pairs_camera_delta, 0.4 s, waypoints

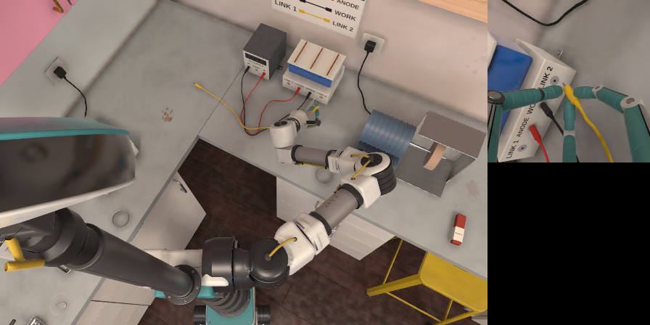R 284 -216 1494, 53 -40 75, -27 75 60, 14, tips 0 -16 199, 10 8 203, -9 6 203. Base. Camera 2282, -8 -38 -92

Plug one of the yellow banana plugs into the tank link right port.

position x=+8 y=-8 z=+19 rotation rx=-0.5 ry=-2.3 rz=-5.2 grip=-1 thumb thumb_x=+0 thumb_y=+0 thumb_z=+0 index index_x=-20 index_y=-3 index_z=-6 middle middle_x=+20 middle_y=-2 middle_z=-6 | base forward=+0 left=+0 turn_left=+0.0
